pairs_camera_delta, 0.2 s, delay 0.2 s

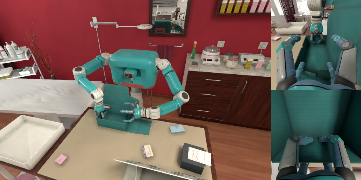R -265 206 1105, 3 82 57, -87 30 -39, 11, tips 0 -19 118, 20 0 120, 0 5 120, -5 0 121. L -72 158 1000, -94 3 34, 4 -98 21, 106, tips 0 60 123, 59 0 124, 0 -59 123, -59 0 123. Base. Camera 817, -4 -83 -56

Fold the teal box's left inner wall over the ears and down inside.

R: position x=+5 y=+0 z=-2 rotation rx=-0.1 ry=+0.3 rz=-0.6 grip=+6 thumb thumb_x=+0 thumb_y=-4 thumb_z=+0 index index_x=+3 index_y=+0 index_z=+0 middle middle_x=+0 middle_y=+3 middle_z=+0 ring ring_x=-3 ring_y=+0 ring_z=+0 | L: position x=+2 y=+9 z=+7 rotation rx=+1.3 ry=+0.2 rz=-0.3 grip=+14 index index_x=+0 index_y=+0 index_z=+0 middle middle_x=+0 middle_y=-14 middle_z=-4 ring ring_x=-7 ring_y=+0 ring_z=-1 | base forward=+0 left=+0 turn_left=+0.0
